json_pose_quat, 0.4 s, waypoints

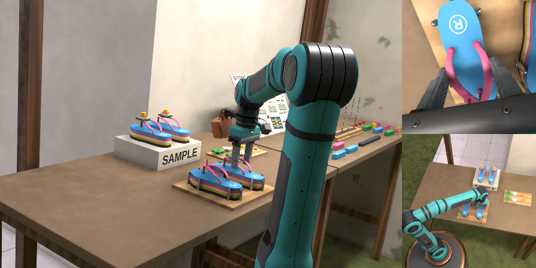R 485 -209 78, 1 0 -100, -32 95 0, 57. Camera -636 732 526, 80 -55 -25, -54 -83 11
{"arm": {"position": [0.485, -0.209, 0.078], "rotation": [0.003, -0.160, 0.987, -0.002], "gripper": 0.057}}

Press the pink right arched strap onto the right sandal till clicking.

{"arm": {"position": [0.485, -0.209, 0.064], "rotation": [0.000, -0.165, 0.986, -0.001], "gripper": 0.047}}
